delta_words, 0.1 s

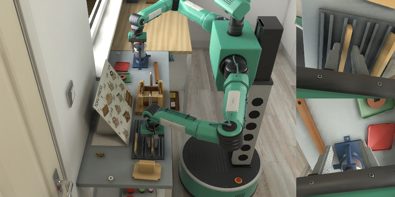R -75 1039 1787, 0 100 0, -100 0 4, 50. L 9 1170 1096, 0 100 1, -100 0 3, 23. Base. Camera 1219, -1 63 78, 100 1 0

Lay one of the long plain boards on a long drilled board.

R right 0 L down 7 away 1 B500500500
